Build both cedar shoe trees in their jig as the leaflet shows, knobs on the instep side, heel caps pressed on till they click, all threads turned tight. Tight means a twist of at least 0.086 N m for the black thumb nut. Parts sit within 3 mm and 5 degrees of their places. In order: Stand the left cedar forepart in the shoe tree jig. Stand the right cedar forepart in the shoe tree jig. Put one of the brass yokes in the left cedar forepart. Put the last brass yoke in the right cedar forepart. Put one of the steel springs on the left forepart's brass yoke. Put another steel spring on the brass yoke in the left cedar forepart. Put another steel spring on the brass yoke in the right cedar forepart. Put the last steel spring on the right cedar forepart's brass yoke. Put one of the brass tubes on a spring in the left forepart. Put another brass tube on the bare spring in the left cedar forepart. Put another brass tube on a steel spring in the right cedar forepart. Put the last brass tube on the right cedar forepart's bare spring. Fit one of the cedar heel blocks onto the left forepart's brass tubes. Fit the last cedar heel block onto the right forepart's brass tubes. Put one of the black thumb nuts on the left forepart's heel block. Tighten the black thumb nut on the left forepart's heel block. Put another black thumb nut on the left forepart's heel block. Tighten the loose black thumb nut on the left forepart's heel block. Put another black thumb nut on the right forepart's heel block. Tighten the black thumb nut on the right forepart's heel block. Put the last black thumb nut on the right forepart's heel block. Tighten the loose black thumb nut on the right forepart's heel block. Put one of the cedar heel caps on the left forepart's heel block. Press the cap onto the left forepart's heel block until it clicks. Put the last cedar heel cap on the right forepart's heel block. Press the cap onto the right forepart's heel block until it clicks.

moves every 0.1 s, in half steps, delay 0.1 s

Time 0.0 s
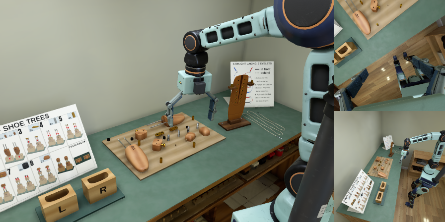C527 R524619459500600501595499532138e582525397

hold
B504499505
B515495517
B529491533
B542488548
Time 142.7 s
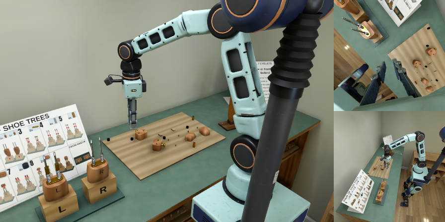C527 R476636485500600500473500596026e544531441

R590550578
R588550576
R588552576
R587552574
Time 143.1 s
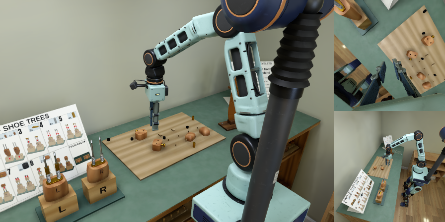C527 R496648502500600499473501596026e548533448

R589554575
R589556575
R587558574
R586558572
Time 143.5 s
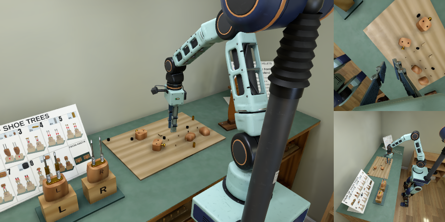C527 R515660518500600499472501596026e552538460

R585560574
R583564570
R569560558
R554552544
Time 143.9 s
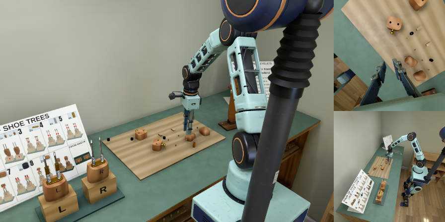C527 R534674534500600499473501596026e558547473

R532540528
R515528513
R504514505
hold
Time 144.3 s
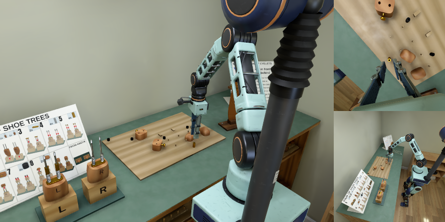C527 R540682539500600499472501596026e559552478

hold
hold
hold
R501510498
R501524498
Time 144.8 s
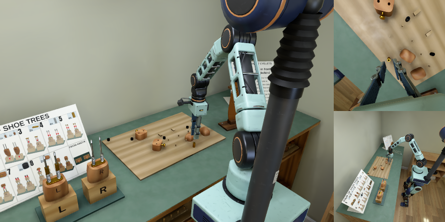C527 R540682539500600500472500596026e559552478

R501542498
R500554497502500501500
R501546498
R501530498
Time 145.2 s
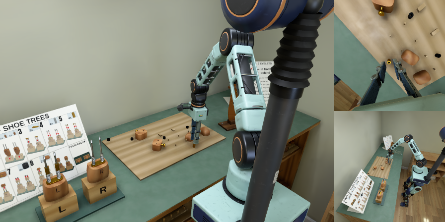C527 R540692539500600500472500596026e559557482

R500514500
hold
hold
hold
R500500500500500500474
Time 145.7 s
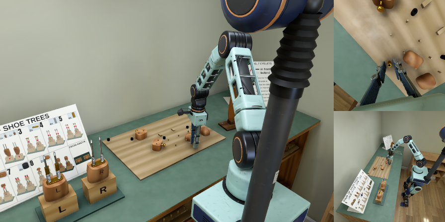C527 R540694539500600500472500596026e558558483

hold
hold
hold
hold
